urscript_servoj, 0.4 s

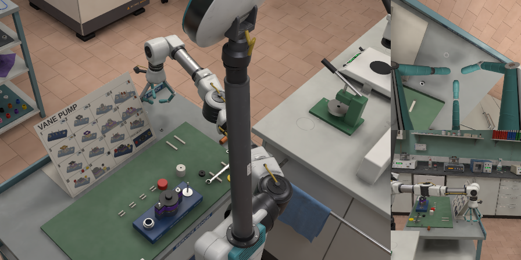R joints 107 27 -91 16 -89 95 -102, 791 -389 31, 1 2 -100, 0 -100 -2, 28, tips 0 -20 168, 18 10 168, -18 10 168. Torso joints 211. Camera -281 596 1375, 45 -53 -72, -73 -68 5
servoj([1.8714, 0.4790, -1.5880, 0.2732, -1.5618, 1.6646, -1.7718])
rq_move(214)
set_thumb([0.000, -0.020, 0.168])
set_index([0.018, 0.010, 0.168])
set_middle([-0.018, 0.010, 0.168])
set_torso([0.211])

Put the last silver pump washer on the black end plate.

servoj([1.8651, 0.4853, -1.5836, 0.3694, -1.5660, 1.6223, -1.0106])
set_thumb([0.000, -0.021, 0.167])
set_index([0.017, 0.009, 0.168])
set_middle([-0.017, 0.010, 0.168])
